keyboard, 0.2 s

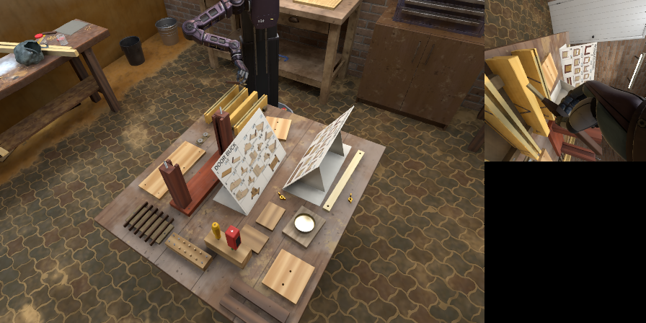R -96 1051 1465, -36 73 -59, 82 -5 -56, 9, tips 13 29 104, 20 51 105, 5 51 105, -8 35 48, -16 30 49. Base. Camera 1232, -6 77 64, 100 8 0

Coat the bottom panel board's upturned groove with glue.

> a4 f19 w17 j2 x9
